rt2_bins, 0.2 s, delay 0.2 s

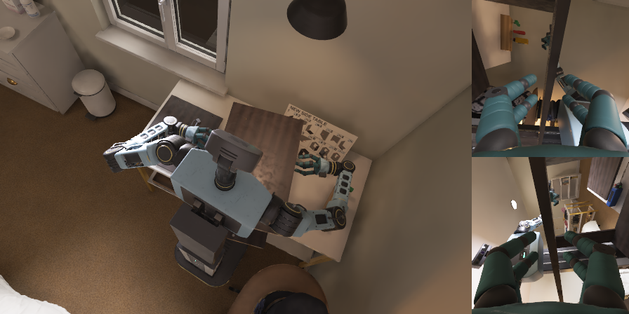R 415 -196 1168, -43 90 1, -12 -5 -99, 41, tips 18 -28 131, 19 29 131, -19 29 131, -19 -28 131. L 293 193 1166, 18 -98 2, 13 4 99, 40, tips 18 29 131, 19 -28 131, -19 -29 131, -19 28 131. Base. Camera -253 -136 2448, 38 14 -91, 52 -85 8

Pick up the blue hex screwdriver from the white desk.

0 128 128 129 128 128 128 162 128 128 128 128 128 128 128 128 128 128 128 128 128 128 128 128 128 128 161 128 128 128 128 128 128 128 128 128 128 128 128 128 128 128
